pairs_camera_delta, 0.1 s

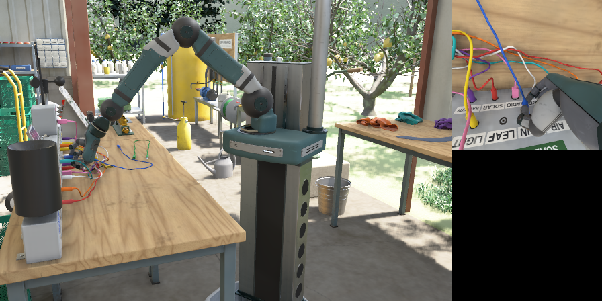R -547 26 1397, -93 25 27, 20 96 -19, 2, tips 18 34 106, 18 57 109, 7 46 62. Base. Camera 482, 1 -97 -25

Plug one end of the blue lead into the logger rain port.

position x=-1 y=-1 z=-6 rotation rx=+0.0 ry=-0.5 rz=-0.1 grip=-2 thumb thumb_x=+2 thumb_y=+20 thumb_z=-12 index index_x=+4 index_y=-19 index_z=-13 middle middle_x=+0 middle_y=-1 middle_z=+0 | base forward=+0 left=+0 turn_left=+0.0
